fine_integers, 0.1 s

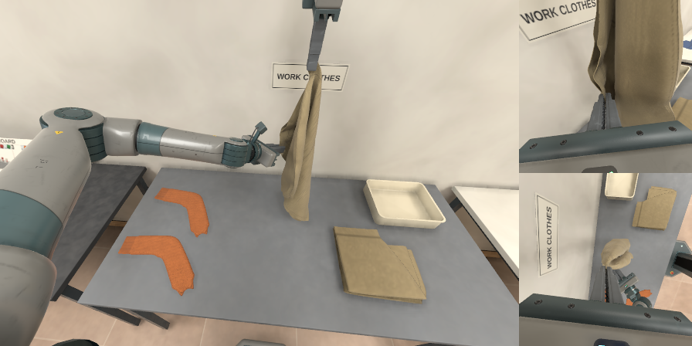R 727 -71 1483, 21 0 -98, -98 -1 -21, 3. L 751 -9 1181, 72 -51 -47, -61 -79 -8, 4. Base. Head 6 45. Camera 139 9 1657, 70 7 -71, 10 -100 0
72688,-7064,148300,-21204,21010,-2254,313,75095,-875,118129,23318,-8487,14444,403,0,0,0,991,7801

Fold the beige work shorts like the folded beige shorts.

72609,-7715,148190,-22956,18824,-2854,490,75041,240,118747,23682,-9147,14364,631,-1,2,-2,985,7808
